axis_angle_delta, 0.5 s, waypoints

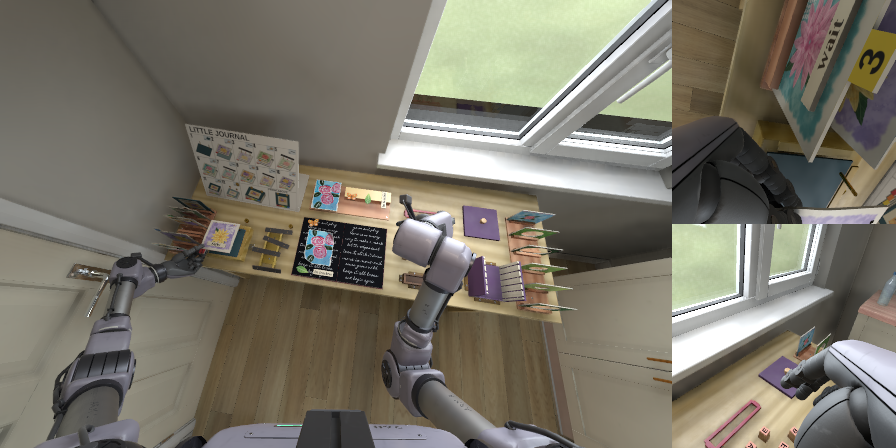R 456 -232 1152, 42 8 -90, 18 -98 0, 96, tips 15 -12 123, 26 105 124, 5 106 125, -16 106 122, -40 102 103. L 441 506 908, 72 -69 -5, 3 -3 100, 0, tips 15 -41 124, 21 -53 126, 5 -52 125, -12 -42 56, -28 -40 51. Base. Camera 217 0 1722, 37 0 -93, 1 -100 0

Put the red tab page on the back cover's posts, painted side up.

right position: 0.0 0.0 0.0; rotation: 0.65 0.68 0.34 0.1
left position: 0.0 0.2 -1.3; rotation: 0.63 0.77 0.04 4.9; gripper: 0.0; thumb: 0.3 -2.1 -1.0; index: -0.1 1.3 -0.5; middle: 0.0 1.0 -0.5; ring: 0.0 0.0 0.0; little: 0.0 0.0 0.0
base: 0.0 0.0 0.0
